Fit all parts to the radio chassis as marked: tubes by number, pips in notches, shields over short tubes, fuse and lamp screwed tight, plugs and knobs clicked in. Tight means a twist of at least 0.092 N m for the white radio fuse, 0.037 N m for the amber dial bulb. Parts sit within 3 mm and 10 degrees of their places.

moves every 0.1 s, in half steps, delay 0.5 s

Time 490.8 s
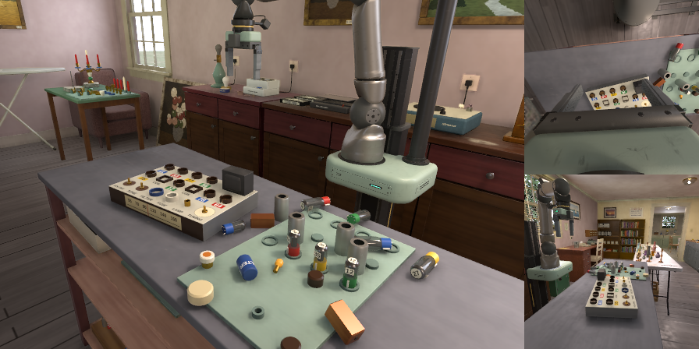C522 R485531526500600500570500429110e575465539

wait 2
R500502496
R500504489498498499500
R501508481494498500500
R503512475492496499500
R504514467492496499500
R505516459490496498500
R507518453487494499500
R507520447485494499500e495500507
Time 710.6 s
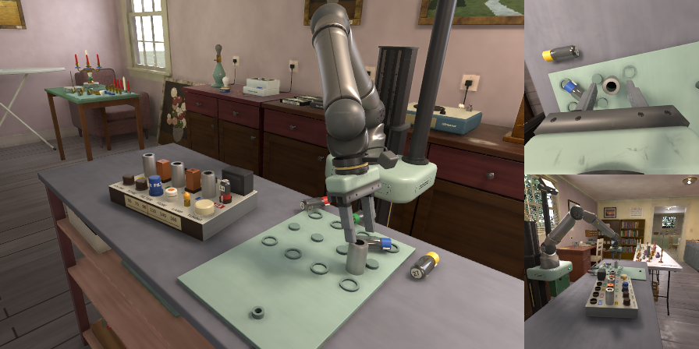C522 R550595399519595476422500438054e542494492

hold
R500500500
R500500500500500500460
R500500500500500500460
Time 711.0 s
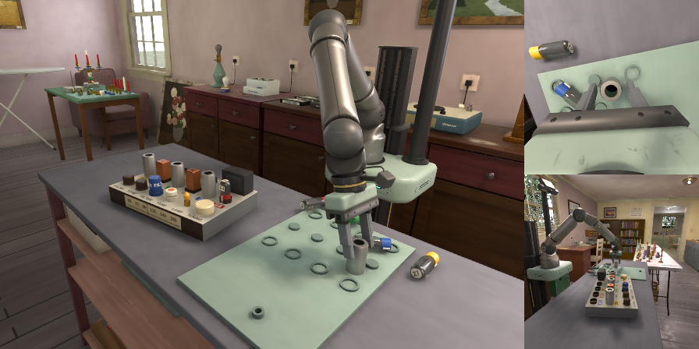C522 R550603399519595476422500437054e540498489

R500500500500500500460
R498500499500500500490
R500500500500500500490
R500500500500500500490
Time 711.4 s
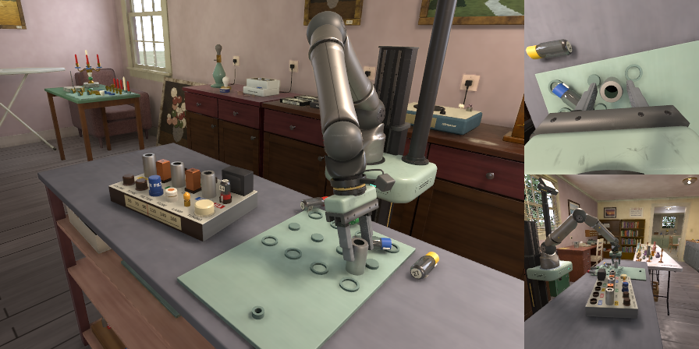C522 R550604399519595476422500437048e540498489

hold
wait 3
R488476510500502500500
R469452525500504500500
R442450546500508500500
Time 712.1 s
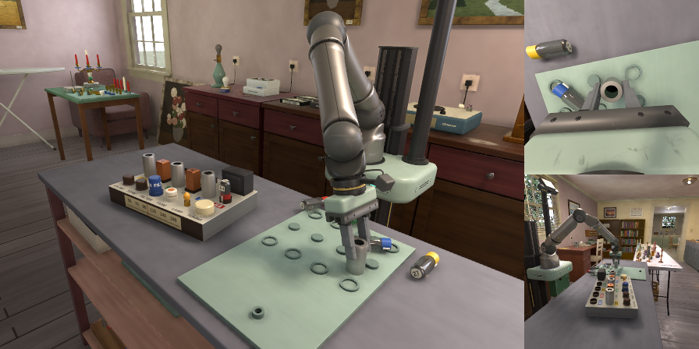C522 R550604399519595476422500437038e540498489

R421460562500510500500
R408462572500512500500e477474571
R405464575502514501500e479478571
R403464574502512501500
R406464573501512498500
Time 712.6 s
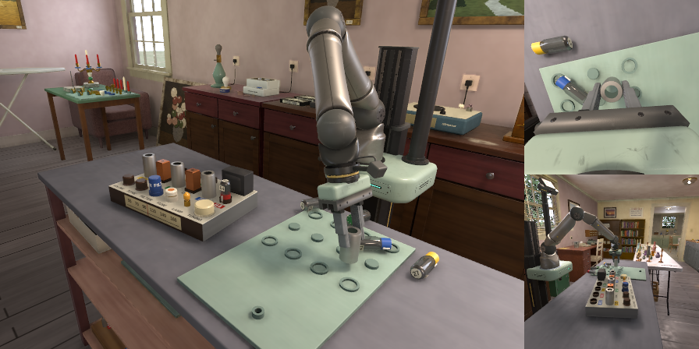C522 R543596405518595475420500440038e540493496

R406462573500512500500
R406462573500512500500
R406462573500512500500e489494551
R404464572500514500500e488498549
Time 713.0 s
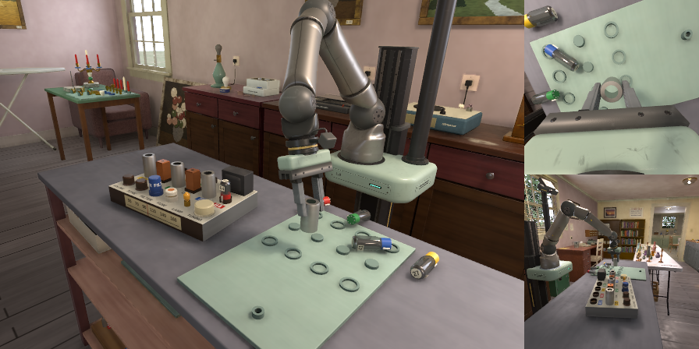C522 R522588421515595474415500448038e536487512

R406470573500512500500e487502540
R409478570500512500500e485506535
R422494558500510500500e481510527
R442504544500508500500e482512519
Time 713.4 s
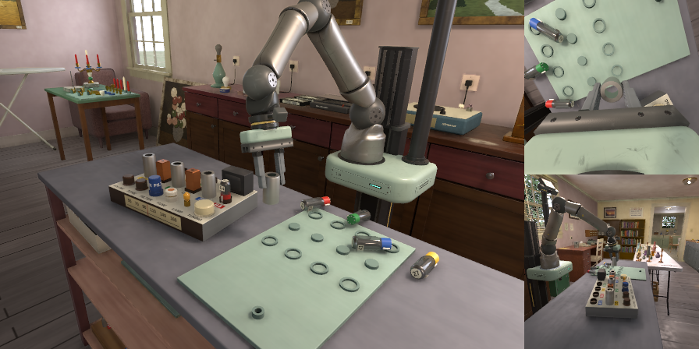C522 R501579437513595472410500456038e534484524

R469506525
hold
hold
hold
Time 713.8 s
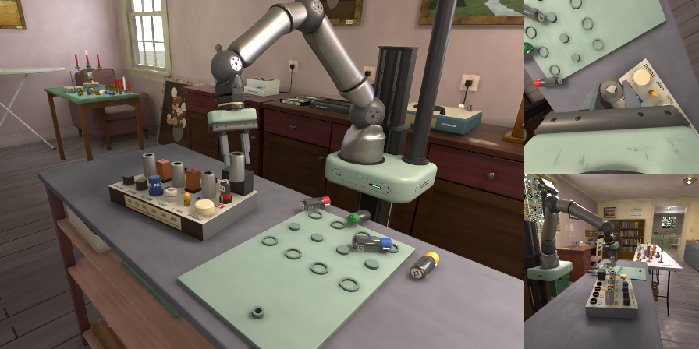C522 R481574452511595471407500464038e531486532

R500508500
R501520498
R501536498
R500546500
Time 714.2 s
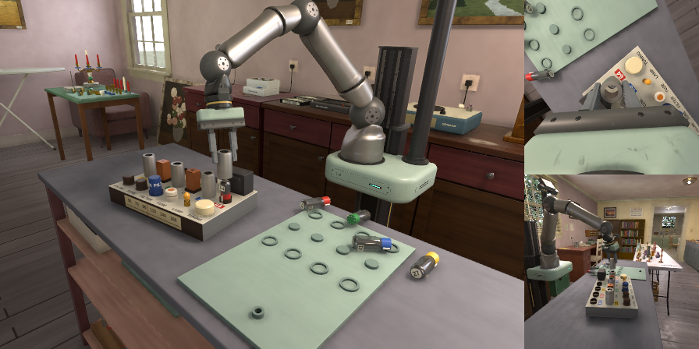C522 R477575455511595471406500466038e529487533

R500552500
R500550500
R500536500
R500522500
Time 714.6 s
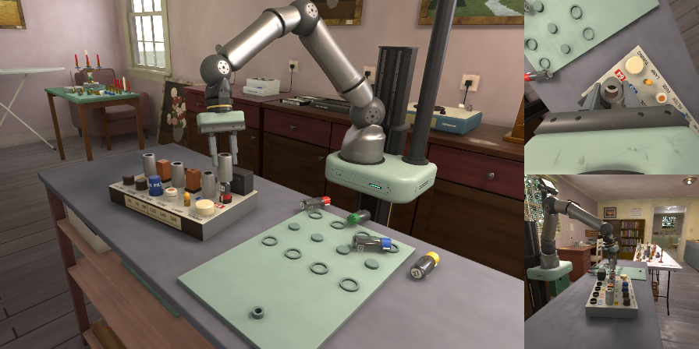C522 R477580455511595471406500466038e528488533

R500520500e491508501
R500524500e489510502
R500516500e493508502
Re498504499
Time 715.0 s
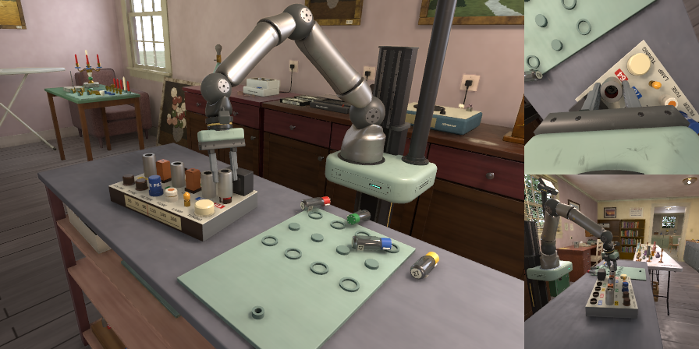C522 R477590455511595471406500466038e524491531

R499506497
hold
R499508497
R500514500
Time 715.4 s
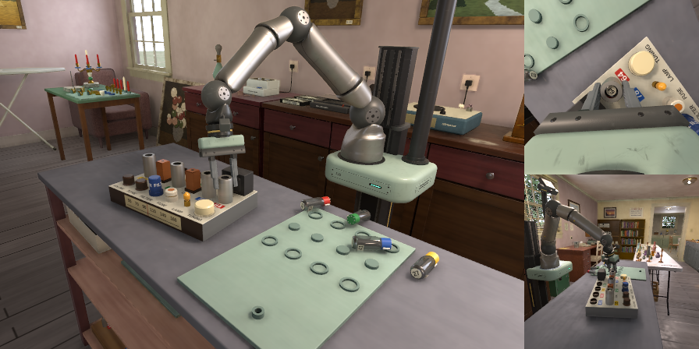C522 R477593455511595471406500466038e523493532

R500522500
R500526500
R500528500
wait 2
R500518500
R500508500
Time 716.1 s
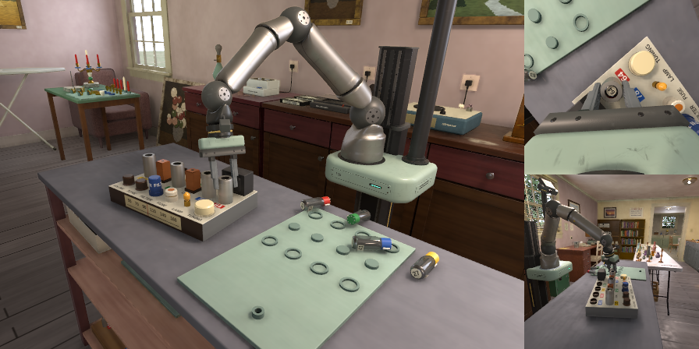C522 R477593455510595471406500466038e523493531

R500502500
R500498500
hold
hold
hold
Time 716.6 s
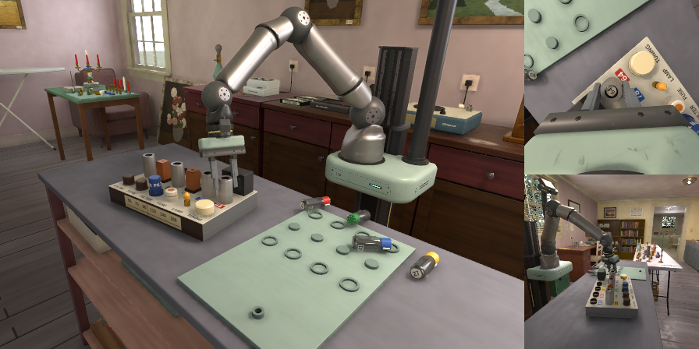C522 R477593455511595471406500466038e523493531

R500498500502500501510
R500498500502500501509
hold
hold
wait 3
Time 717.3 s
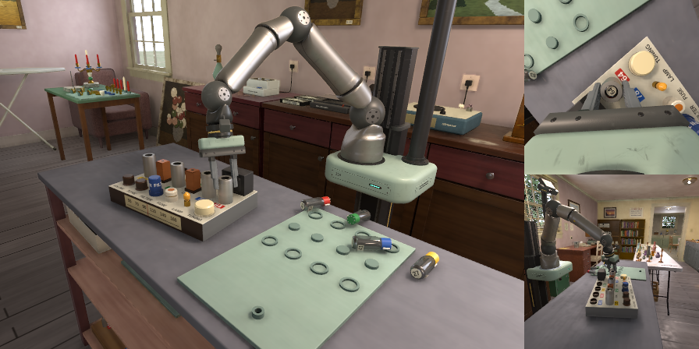C522 R477593455510595472406500466048e524492531

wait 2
R500470500
R504440500500496500500e518480513
R526434506503480497500
R548448510507460492500
R567470511508444490500
R578494515507434488500
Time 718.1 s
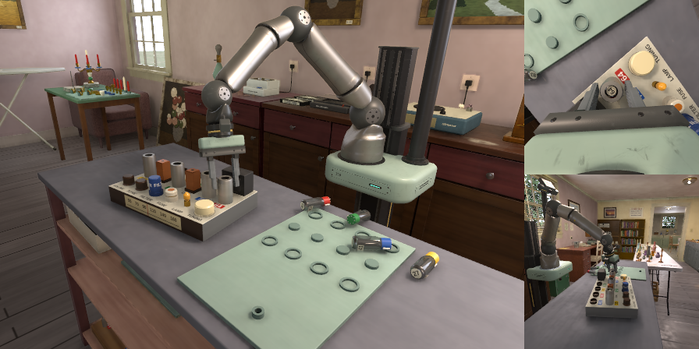C522 R477592455510595472406500466047e525491531

R580516516505432482500
R580528516503432480500e471526497
R580536516500434478500e465534497
R579538517497436475500e464538495
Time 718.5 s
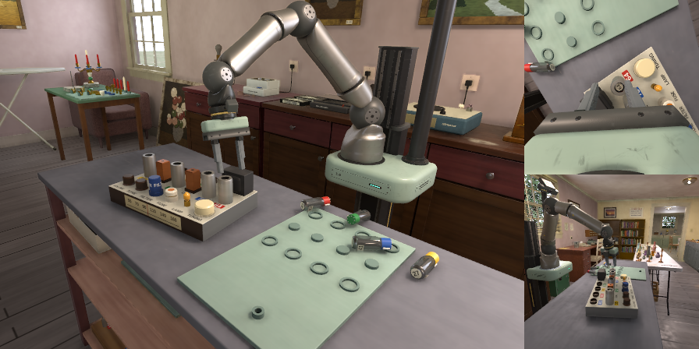C522 R485579457519596478415504447047e528488533

R580538516494436472500
R578538515492438469500
R578536515489440466500
R575536516488444465500e459558489
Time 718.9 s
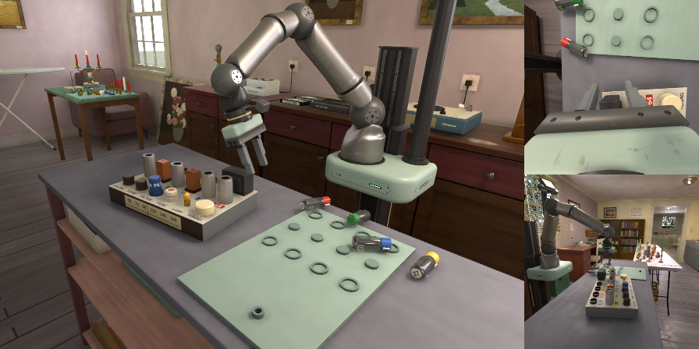C522 R503583460538592496455515412047e523493533

R566538512486452469500e461560489
R551538511488462474500
R530522505494480483500
R510508502
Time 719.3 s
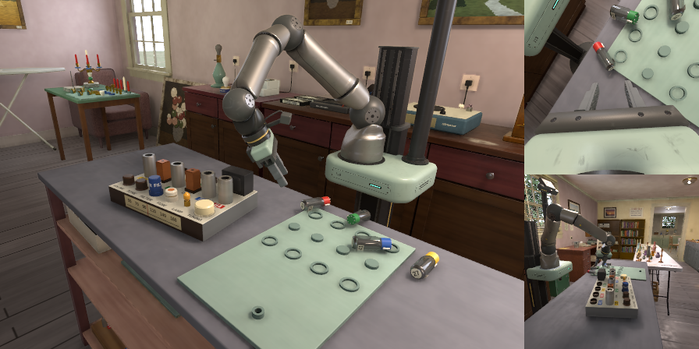C522 R520592464555582514505514401047e515502530

R500500500500500500500
hold
R498502499
R497514501
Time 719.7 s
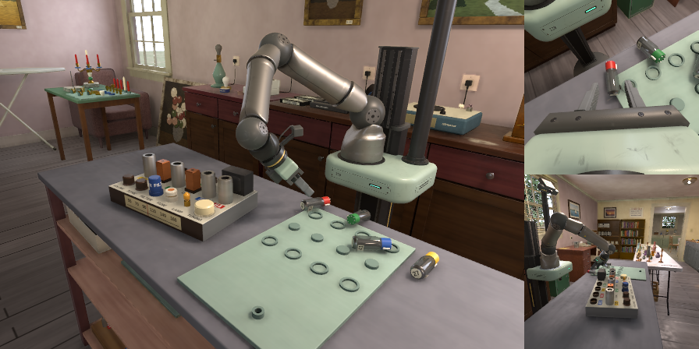C522 R533599467565571528539500408047e508513527

R499526502
R500536500
R500540500
R500532500
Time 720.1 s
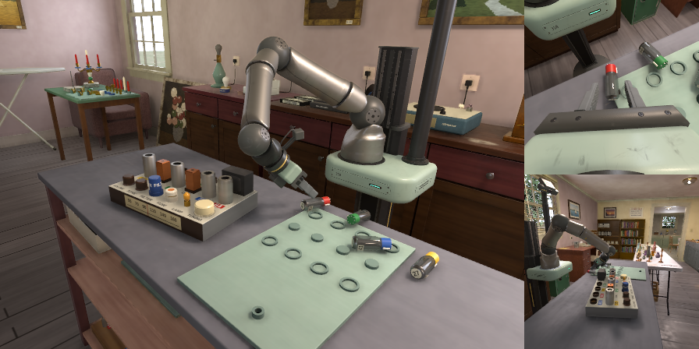C522 R534600467566570528540500408047e508513527

R500522500e493516497
R500512500e494512500
hold
hold
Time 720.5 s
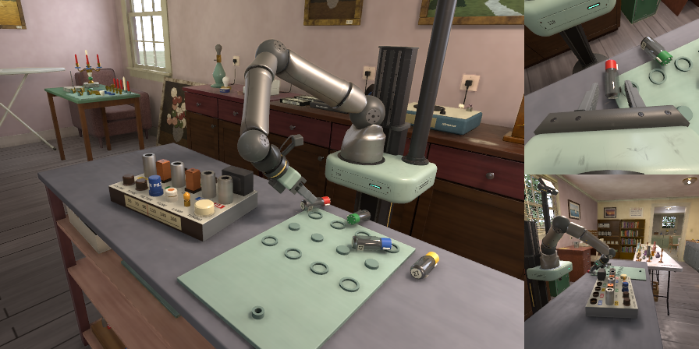C522 R534606467566570528540500408047e506517526

R500500500500500500460
R500500500500500500460
R500500500500500500465
hold
